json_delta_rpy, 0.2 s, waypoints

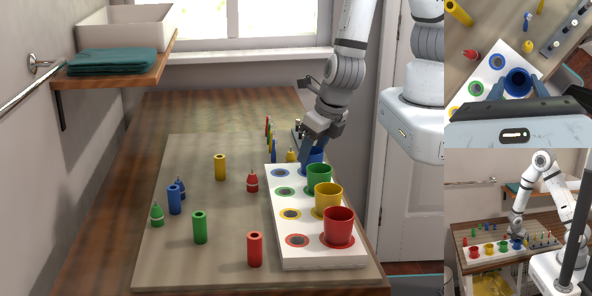R 401 161 87, 24 -25 -94, -72 -69 0, 55. Base. Camera 606 1225 570, 0 -92 -40, -100 1 -4

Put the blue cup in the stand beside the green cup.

{"arm": {"position": {"x": -0.3, "y": -0.5, "z": -0.3}, "grip": 0.47}}
